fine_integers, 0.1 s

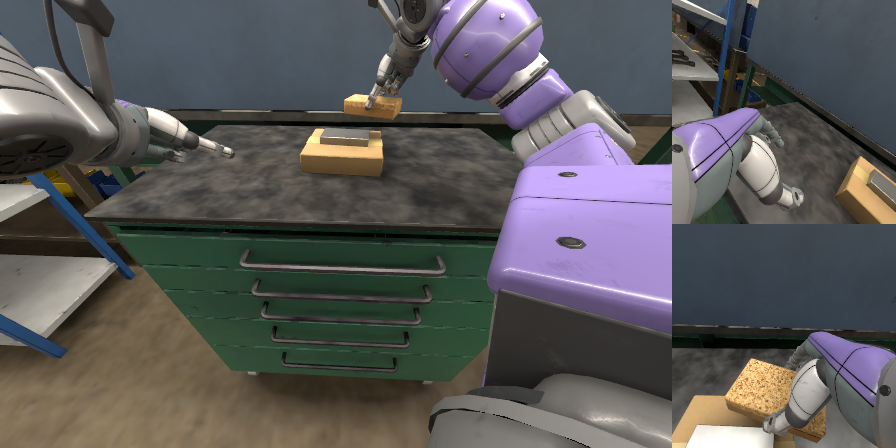R 464 -611 1106, 43 9 -90, 22 -97 1, 46, tips 15 3 125, 15 84 125, 6 45 63, -10 43 56. L 530 -218 1094, 3 -82 -57, -100 -5 2, 44, tips 15 -6 124, 15 -87 125, 6 -44 74, -10 -40 66. Camera 164 -67 1223, 47 -61 -64, -79 -61 0
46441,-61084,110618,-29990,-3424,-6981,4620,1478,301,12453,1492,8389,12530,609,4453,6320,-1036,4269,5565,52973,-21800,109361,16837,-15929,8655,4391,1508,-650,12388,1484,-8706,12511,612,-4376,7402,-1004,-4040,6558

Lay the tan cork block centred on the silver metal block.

47729,-56156,110416,-29342,-5417,-6768,3125,1597,1691,12452,1596,7063,12424,610,4479,6306,-1034,4272,5557,52970,-21807,109366,16838,-15929,8659,4364,1505,-660,12390,1495,-8725,12509,613,-4377,7412,-1004,-4001,6512
